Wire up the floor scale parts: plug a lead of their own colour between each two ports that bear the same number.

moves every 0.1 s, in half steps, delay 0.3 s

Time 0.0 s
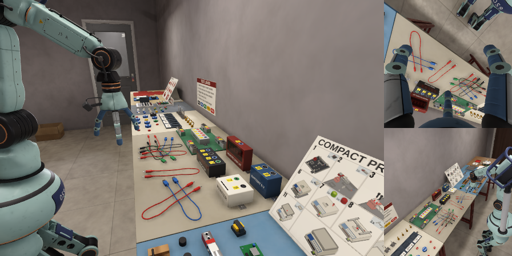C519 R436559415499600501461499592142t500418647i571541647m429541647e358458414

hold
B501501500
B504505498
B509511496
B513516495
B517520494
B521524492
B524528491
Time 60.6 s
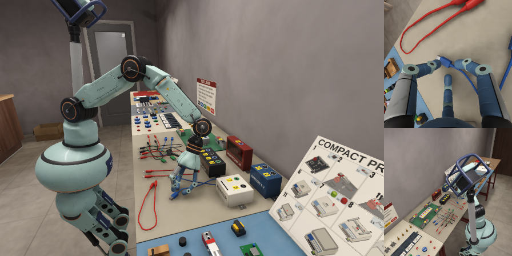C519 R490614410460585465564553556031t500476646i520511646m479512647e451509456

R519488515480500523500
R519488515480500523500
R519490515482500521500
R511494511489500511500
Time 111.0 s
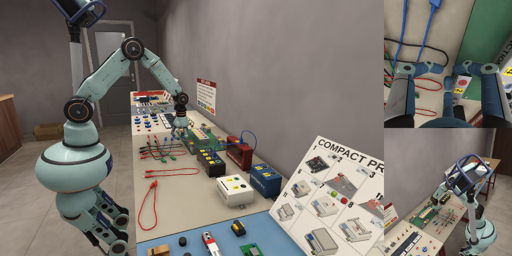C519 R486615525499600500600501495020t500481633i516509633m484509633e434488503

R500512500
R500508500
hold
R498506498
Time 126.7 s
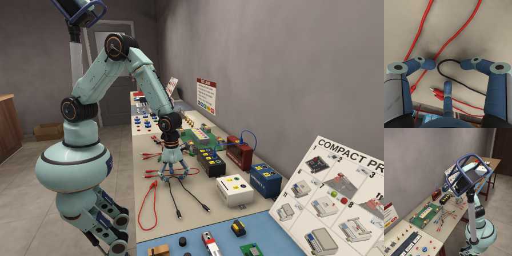C519 R481619435500600500527500404052t500466635i529517635m471517635e435486458

R500496500
R500494500
R500490500
R500486500
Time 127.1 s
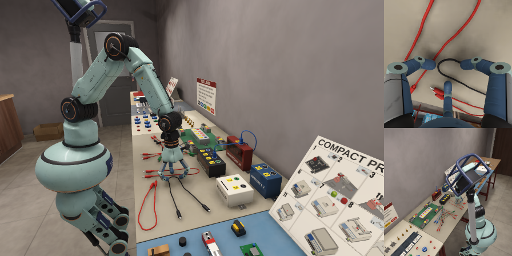C519 R481618435500600500527500404052t500466635i529517635m471517635e435486458

R500480500
R500466500
R500448500
R500432500
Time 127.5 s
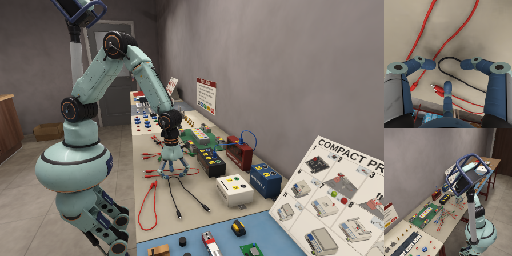C519 R481615435500600500527500404052t500466635i529517635m471517635e433484459

R500420500
R500422500
R500438498
R500462498
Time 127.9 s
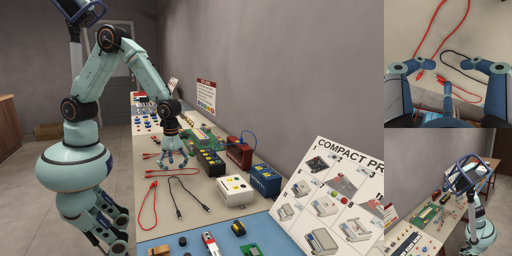C519 R481600435500600500527500404052t500466635i529517635m471517635e425477462

hold
hold
hold
hold
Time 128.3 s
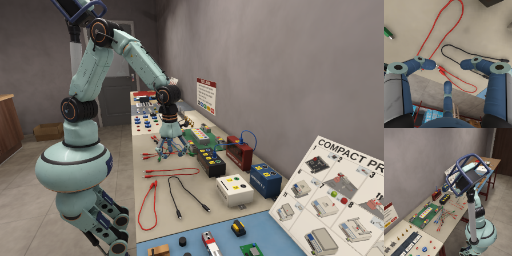C519 R481591435500600500527500404052t500466635i529517635m471517635e421473464

R496494526502494498500t500499503i504502506m495503506
R492490554506488496500t500487511i515508512m486509512
R486492583514478495500t500473511i523513510m479512510
R482500609521470493500t500476507m482511505
R481506619523468490500m489506501
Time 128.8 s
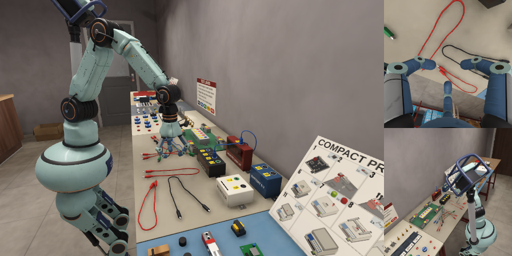C519 R481591439501600501530501405057t500465637i532519639m467518638e419472466

R481512619523466490500t500495500
R481514617523466490500
R483516619523466490500
R481518621521464489500
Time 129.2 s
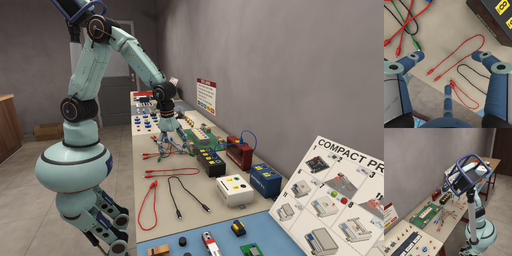C519 R477591463505599516550511414105t500439647i553530646m448530646e414468472

R481522619521464489500
R483526617519466489500
R486530611515468491500
R488530583510476497500
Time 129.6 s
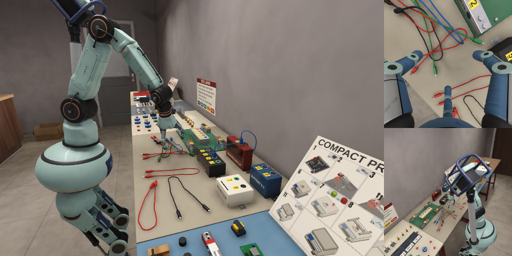C519 R473594490506594532572518433107t500438647i553530646m447531646e415468478

R492528550506486502500
R496518522504494502500
R500506506
hold
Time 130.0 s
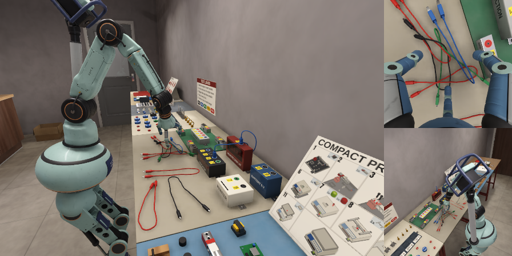C519 R470601511503591542585520451107t500438647i553530646m447531646e420472483

hold
hold
Rt500499500i501501500m499501500
Rt500494501i506504501m494503501
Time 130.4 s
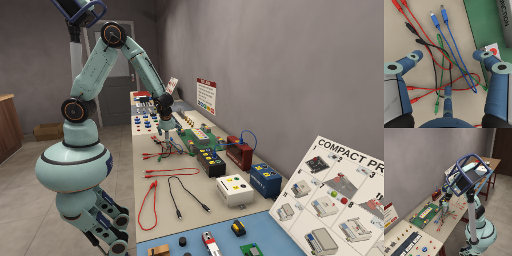C519 R469602512502590543585521452107t500438647i553530646m447531646e421473484

Rt500487501i512507501m488507501
Rt500486500i515508500m485509500
Rt500488499i511507499m489507499
Rt500492499
Rm498501500
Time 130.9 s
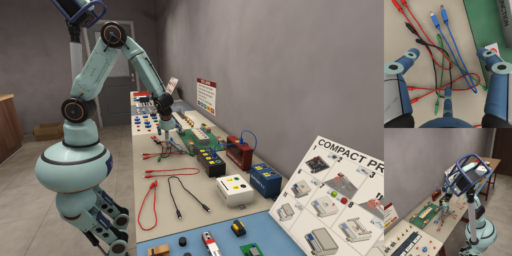C519 R469602512502590543585521452133t500426648i565537647m435537647e421473484

hold
hold
R495482486498500496500t500513500i489493500m511494500
R491466465495498490500
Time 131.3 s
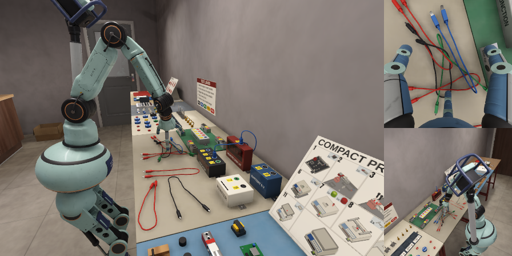C519 R469602512502590543585521452142t500418647i571541646m429541646e421473484

R481462436485488483500t500511500i490494500m509495500
R474466412478476478500t500506500i490494500m509495500
R473476404474470478500t500505500i490494500m509494500
R475484404469466480500t500505500i490494500m509494500
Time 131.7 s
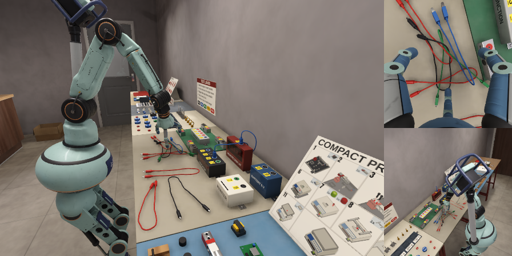C519 R467595502508593536590509457121t500431647i559534647m440535647e413468481

R475490404467464484500t500506500i490494500m509495500
R475498406467464488500t500507500i490494500m510495500
R473508400467464492500t500508500i490494500m510495500
R474518396468464498500t500509500i490494500m510494500
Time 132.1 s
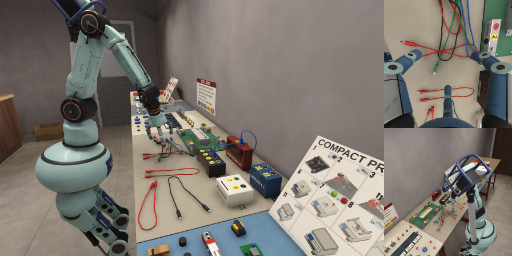C519 R461592480516597519598488481097t500439647i546527647m452528647e401462478

R477536402475472506500t500509500i490494500m510494500
R480554412481480511500t500508500i489494500m510494500
R488556441489488511500t500509500i489494500m511494500
R494546473497498512500t500512500i491495500m511493500
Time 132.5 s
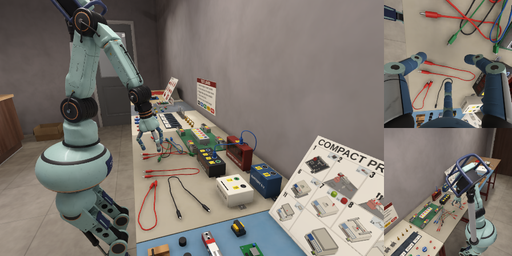C519 R456597461515599504599485505075t500448647i536521647m462522647e402463475

R497526492t500512500i495497500m505497500
Rt500513500i497498500m505497500
Rt500505498i495497498m506497498
Rt500516494i480488490m522487490
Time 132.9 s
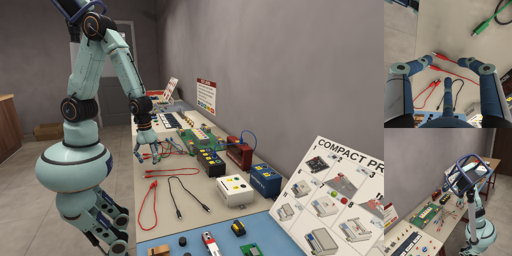C519 R454606452507600501599493510049t500462647i525514647m474515647e412467470

Rt500505499i495497498m505497498
Rt500515496i486492493m514492493
Rt500497503i511507505m489506505
hold
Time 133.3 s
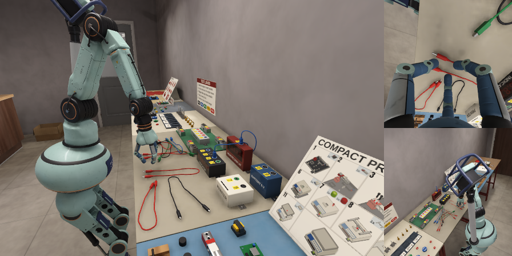C519 R454606452507600501599493510019t500476644i512507642m488507642e412467470

Rt500483503i505503505m495503505
Rt500487501i500500502m500500502
Rm502499500
hold
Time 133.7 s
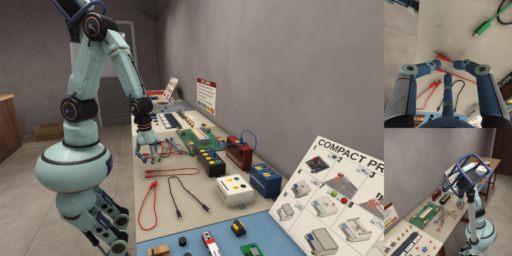C519 R454606452507600501599493510035t500468647i519511646m480511647e412467470

hold
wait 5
R500514498
R500528498500498500500
R502532498
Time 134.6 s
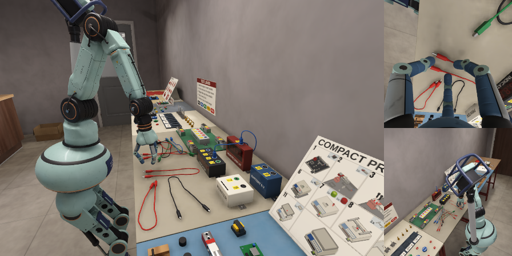C519 R454606452507600501599493510037t500463647i518511647m482510647e412467470

R500530498500498500500
R500526498
R500520498
R500514500
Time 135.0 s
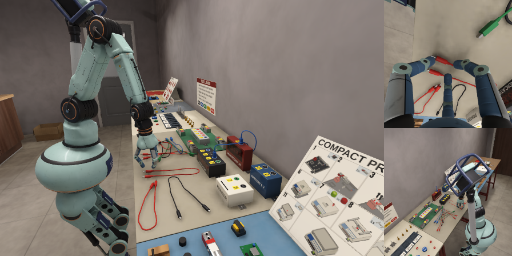C519 R455613452507600501599493512037t500463647i518511647m482510647e418471468

R500512500
hold
hold
hold
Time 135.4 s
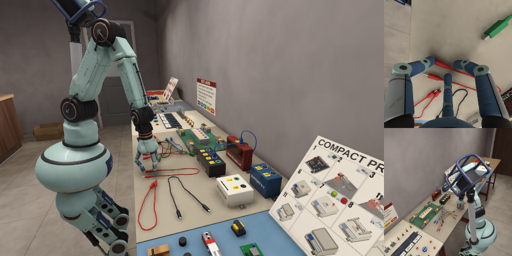C519 R455616452507600501599493512037t500462647i518511647m482510647e421473466

hold
Rt500500499
Rt500501499
hold
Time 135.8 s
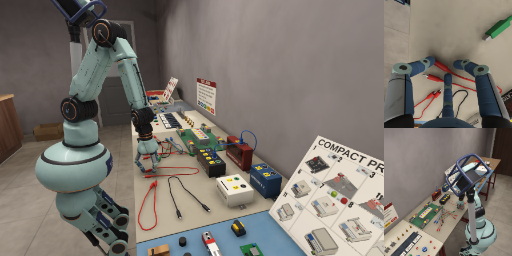C519 R455616452507600501599493512037t500462647i518511647m482510647e421473466

hold
Rt500500501
Rt500498501i498499500m502499500
Ri488493496m512493497
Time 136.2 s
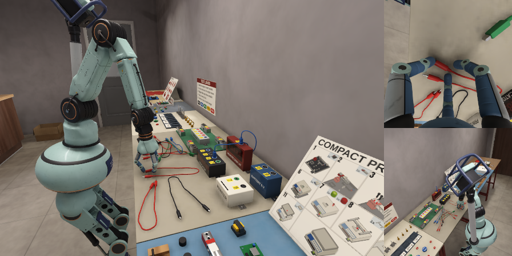C519 R455616452507600501599493512036t500463646i518511647m482510647e421473466

Rt500500501
Ri488493496m512493496
Rt500502500i489494496m512493495
Rt500503499i488493495m513493493
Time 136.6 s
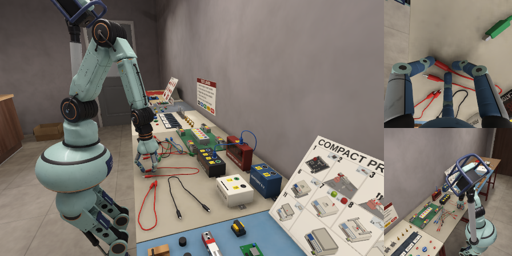C519 R455616452507600501599493512025t500461647i510506644m490506645e421473466

Rt500505498i488494494
Rt500505497i489496494m512496493
hold
Ri491498495m510498495
